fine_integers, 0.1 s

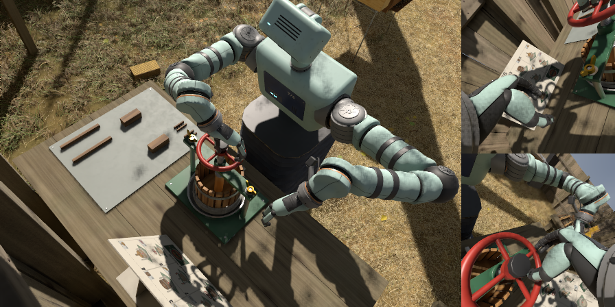R 492 85 301, 0 0 -100, -40 92 0, 41, tips 7 15 104, 17 69 105, 3 68 105. L 508 297 257, -1 0 -100, -93 37 1, 43, tips 13 -12 105, 17 -67 105, 4 -67 105. Base. Camera 870 414 1042, -43 -36 -83, -73 68 8
49225,8524,30106,-6376,30760,-34,4116,652,1482,10368,1738,6873,10521,341,6844,10493,50832,29653,25732,17526,-25986,-93,4335,1278,-1150,10465,1746,-6748,10544,386,-6743,10521,0,0,0

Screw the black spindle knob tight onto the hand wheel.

48649,6984,30146,-6385,30743,-4,4887,652,682,10368,1734,6868,10524,345,6850,10489,50697,29505,25881,17541,-26004,-83,4377,1294,-1123,10465,1742,-6765,10506,387,-6762,10525,11,-29,-4
